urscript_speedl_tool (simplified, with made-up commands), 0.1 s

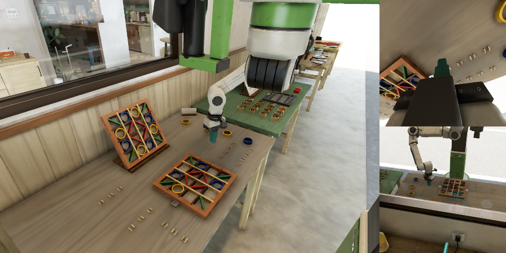R 126 582 857, 0 100 0, 86 0 51, 0. Base. Camera 650, 1 51 86, 100 -2 0

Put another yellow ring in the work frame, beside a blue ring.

speedl(in_tool([0.194, 0.116, 0.001, 0.00, -0.02, 0.16]), a=5)
rq_move(255)
set_base([0.000, 0.000, 0.00])
